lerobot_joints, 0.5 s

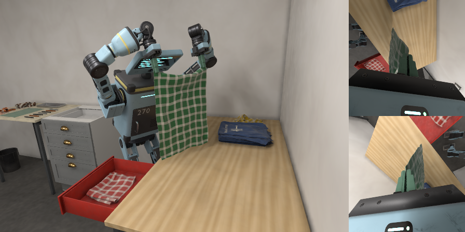R joints 158 27 -82 87 115 -111 -23, 427 -125 1357, 30 1 -95, -95 0 -30, 2. L joints 159 37 -83 90 115 -113 -30, 428 203 1357, 30 0 -95, 95 1 30, 2. Torso joints 439. Base. Camera 1383 -716 1448, -78 56 -29, 60 80 -5
{"right_j1.pos": 157.9, "right_j2.pos": 26.6, "right_j3.pos": -81.5, "right_j4.pos": 86.6, "right_j5.pos": 115.1, "right_j6.pos": -110.7, "right_j7.pos": -23.4, "right_grip.pos": 2, "left_j1.pos": 159.1, "left_j2.pos": 37.0, "left_j3.pos": -83.5, "left_j4.pos": 90.0, "left_j5.pos": 114.7, "left_j6.pos": -112.9, "left_j7.pos": -30.1, "left_grip.pos": 2, "t1.pos": 439.2, "forward.pos": 0.0, "left.pos": 0.0, "turn_left.pos": 0.0}

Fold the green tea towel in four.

{"right_j1.pos": 155.8, "right_j2.pos": 28.0, "right_j3.pos": -81.7, "right_j4.pos": 89.8, "right_j5.pos": 113.8, "right_j6.pos": -108.9, "right_j7.pos": -22.9, "right_grip.pos": 1, "left_j1.pos": 156.9, "left_j2.pos": 39.3, "left_j3.pos": -83.3, "left_j4.pos": 93.7, "left_j5.pos": 113.6, "left_j6.pos": -110.8, "left_j7.pos": -29.7, "left_grip.pos": 0, "t1.pos": 439.2, "forward.pos": 0.0, "left.pos": 0.0, "turn_left.pos": 0.0}
